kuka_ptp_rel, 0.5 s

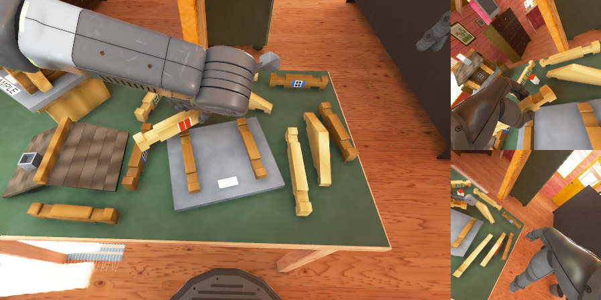R joints 140 68 -83 126 -83 98 -122, 386 -263 296, 0 0 -100, 100 0 0, 96, tips 15 -12 123, 24 105 124, 6 106 125, -10 40 67, -22 39 60. L joints 120 16 -109 111 68 -100 130, 502 72 94, 12 9 -99, -79 -59 -15, 18, tips 15 -30 124, 24 -63 125, 7 -63 125, -10 -43 56, -22 -42 50. Torso joints 172. Base. Camera 161 0 459, 55 2 -83, 2 -100 -1

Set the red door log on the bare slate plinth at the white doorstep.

R: PTP_REL {A1 0.00, A2 -0.06, A3 0.00, A4 -0.04, A5 -0.01, A6 0.01, A7 0.02}
L: PTP_REL {A1 -0.43, A2 -8.95, A3 3.32, A4 8.19, A5 -0.90, A6 0.52, A7 2.47}
L: GRIP(3.3)
L: SET_thumb({thumb_x 0.6, thumb_y 3.1, thumb_z 1.0})
L: SET_index({index_x 0.5, index_y -1.9, index_z 1.2})
L: SET_middle({middle_x -0.2, middle_y -2.4, middle_z 0.9})
